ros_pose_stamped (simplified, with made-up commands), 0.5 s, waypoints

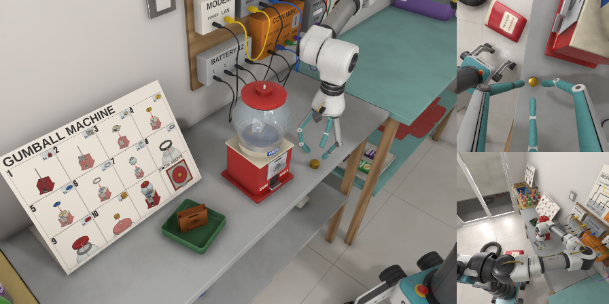R 396 -355 64, 0 0 -100, 14 -99 0, 42, tips 0 -28 200, 24 14 199, -24 14 199. Base. Camera 913 324 802, -25 -69 -68, -94 33 0
pose: {position: {x: 0.3961, y: -0.3554, z: 0.0644}, orientation: {x: 0.998, y: 0.069, z: 0.002, w: 0.001}}
gripper: {position: 0.0420}
thumb: {thumb_x: 0.0000, thumb_y: -0.0275, thumb_z: 0.1995}
index: {index_x: 0.0235, index_y: 0.0137, index_z: 0.1994}
middle: {middle_x: -0.0238, middle_y: 0.0136, middle_z: 0.1993}
base: {forward: 0.0000, left: 0.0000, turn_left: 0.000}

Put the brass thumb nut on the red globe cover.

pose: {position: {x: 0.3980, y: -0.3553, z: 0.0249}, orientation: {x: 0.998, y: 0.069, z: 0.002, w: 0.001}}
gripper: {position: 0.0368}
thumb: {thumb_x: 0.0000, thumb_y: -0.0245, thumb_z: 0.1990}
index: {index_x: 0.0205, index_y: 0.0122, index_z: 0.1989}
middle: {middle_x: -0.0208, middle_y: 0.0121, middle_z: 0.1989}
base: {forward: 0.0001, left: -0.0001, turn_left: 0.000}
